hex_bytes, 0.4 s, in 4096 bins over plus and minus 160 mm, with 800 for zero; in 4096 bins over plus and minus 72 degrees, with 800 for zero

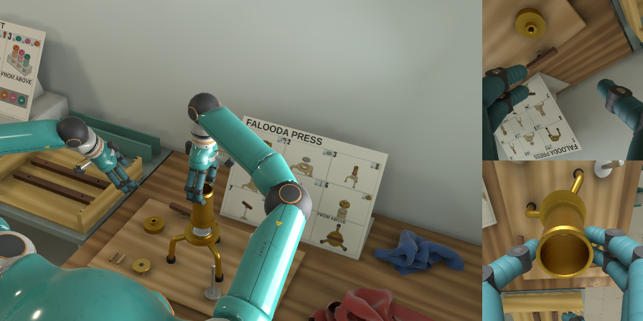R -53 911 1105, 0 100 -1, -42 -1 -91, 42, tips 0 -29 145, 12 29 146, -12 30 146. L -261 957 1224, 41 81 41, -39 -25 89, 70, tips 0 44 145, 12 -43 147, -12 -43 147. Base. Camera 1160, 2 59 80, 100 -4 0

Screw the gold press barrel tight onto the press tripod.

7C17DB898800802719CA180080080080080080080080080080080080080080080071F800800800800800800800800800800800800
